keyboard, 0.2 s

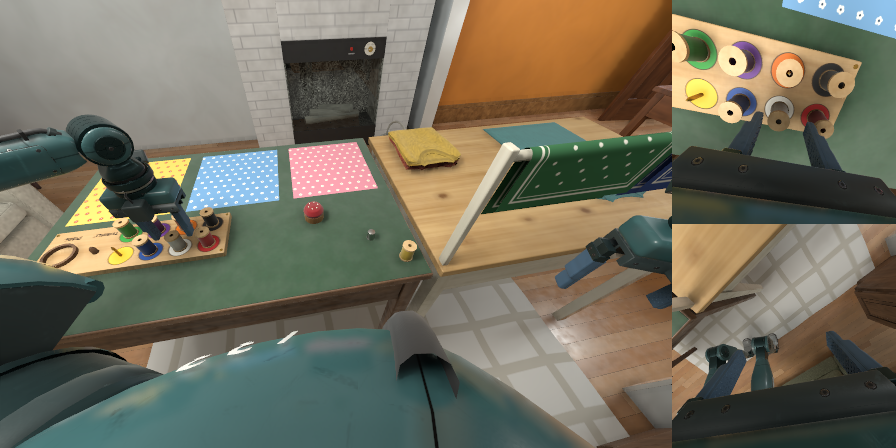R 403 325 165, 0 100 0, 97 0 -26, 110. L -348 392 331, 0 100 0, 99 0 17, 56. Base. Head 15 48. Camera 1242, 0 74 67, 100 0 0

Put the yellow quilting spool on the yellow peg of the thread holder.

L> d24 r17 e2
